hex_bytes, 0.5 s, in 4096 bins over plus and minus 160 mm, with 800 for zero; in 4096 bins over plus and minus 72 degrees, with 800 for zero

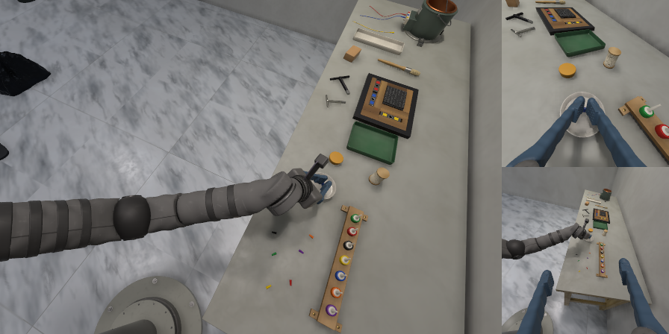R -30 258 -181, 38 57 72, 92 -31 -24, 124. L 250 624 282, 68 62 39, 50 0 -86, 4. Camera 667, 4 88 47, 100 -4 0

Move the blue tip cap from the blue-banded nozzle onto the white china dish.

8008008008008008000007A47FB84B8008117FDFFF
